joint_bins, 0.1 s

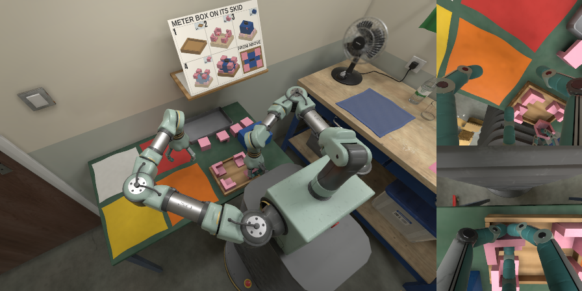R joints 94 14 -101 125 123 -91 78, 297 -7 78, -17 0 -99, 51 85 -9, 10, tips 0 -12 144, 7 0 144, -17 9 146. L joints 98 47 -88 98 -124 119 -19, 509 266 179, 0 -1 -100, 86 -51 0, 89, tips 0 53 146, 46 -26 147, -45 -26 147. Torso joints 321. Base. Camera -45 387 993, 51 -29 -81, -50 -87 0

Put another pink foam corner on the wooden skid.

128 128 128 130 125 129 131 0 128 128 128 128 128 128 128 128 128 128 128 128 128 128 128 128 161 128 128 128 128 128 128 128 128 128 128 128 128 128
